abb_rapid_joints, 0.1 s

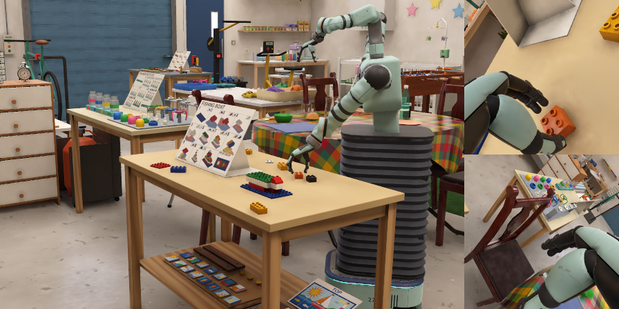R joints 28 147 3 126 136 -71 85, 372 -310 434, 0 0 -100, 91 -42 0, 81, tips 13 -10 103, 18 89 104, 3 90 105. L joints -12 99 -28 121 24 -37 102, 338 465 32, 0 0 -100, -97 -23 0, 41, tips 13 -12 104, 18 -66 105, 3 -66 105. Torso joints 250. Base. Camera 172 2652 563, 19 -96 -21, -98 -20 0
T_ROB_R: MoveAbsJ [27.7,146.8,2.5,125.8,136.2,-71.4,85.4], vmax, fine, tool0;
T_ROB_R: g_MoveTo 80.6;
T_ROB_R: Set_thumb [12.6,-10.4,103.3];
T_ROB_R: Set_index [17.8,89.0,104.3];
T_ROB_R: Set_middle [3.4,89.6,105.3];
T_ROB_L: MoveAbsJ [-12.1,98.9,-27.6,120.7,24.2,-36.8,102.2], vmax, fine, tool0;
T_ROB_L: g_MoveTo 41.0;
T_ROB_L: Set_thumb [12.8,-12.4,104.2];
T_ROB_L: Set_index [17.6,-66.0,105.3];
T_ROB_L: Set_middle [3.3,-65.9,105.2];
Set_torso [249.7];
Set_base [0.0,0.0,0.0];

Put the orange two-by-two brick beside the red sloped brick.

T_ROB_R: MoveAbsJ [27.8,146.8,2.5,125.8,136.3,-71.4,85.4], vmax, fine, tool0;
T_ROB_R: Set_thumb [12.6,-10.3,103.3];
T_ROB_L: MoveAbsJ [-11.4,97.0,-28.3,119.7,24.0,-37.1,101.0], vmax, fine, tool0;
T_ROB_L: g_MoveTo 33.3;
T_ROB_L: Set_thumb [12.8,-16.3,104.2];
T_ROB_L: Set_index [17.6,-61.0,105.3];
T_ROB_L: Set_middle [3.3,-60.9,105.2];
Set_base [0.1,-0.1,0.0];
